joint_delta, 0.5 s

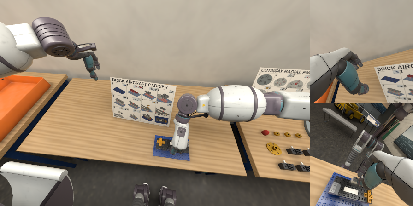R joints 88 44 -105 126 -74 73 85, 311 -87 129, -5 5 -100, -98 18 6, 4, tips 21 44 153, 30 68 154, 6 69 155. L joints 121 79 -108 129 55 -75 76, 589 386 350, 0 0 -100, -93 -36 0, 69, tips 21 -13 153, 30 -103 155, 6 -102 154. Torso joints 529. Base. Camera 149 9 734, 58 7 -81, 12 -99 0

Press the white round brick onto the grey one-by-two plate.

R494500499498491491499496t500511496i500494497m501493497 L500500500500500500500499t500500500m500500500 B500500500
